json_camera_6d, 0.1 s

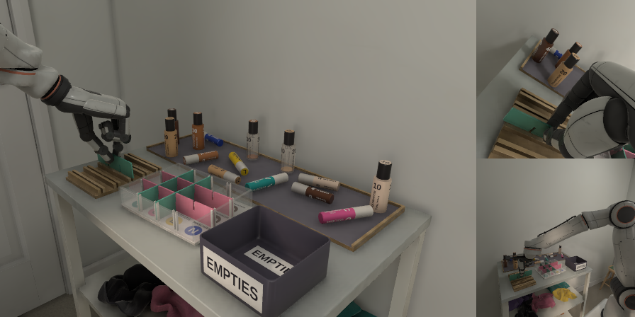R -298 -9 912, 9 87 48, 75 -38 54, 0, tips 22 58 175, 24 75 178, 9 63 91, -14 59 81, -31 59 73. Base. Camera 1200, 1 -92 -38
{"arm": {"position": [-0.298, -0.009, 0.912], "rotation": [-0.657, -0.309, 0.687, 0.748, -0.380, 0.544], "gripper": 0.000, "thumb": [0.022, 0.058, 0.175], "index": [0.024, 0.075, 0.178], "middle": [0.009, 0.063, 0.091], "ring": [-0.014, 0.059, 0.081], "little": [-0.031, 0.059, 0.073]}, "base": [0.000, 0.000, 0.000]}

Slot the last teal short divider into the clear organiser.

{"arm": {"position": [-0.293, -0.029, 0.901], "rotation": [-0.630, -0.324, 0.705, 0.771, -0.372, 0.518], "gripper": 0.000, "thumb": [0.026, 0.093, 0.158], "index": [0.030, 0.040, 0.159], "middle": [0.009, 0.064, 0.089], "ring": [-0.014, 0.061, 0.079], "little": [-0.031, 0.060, 0.072]}, "base": [0.000, 0.000, 0.000]}
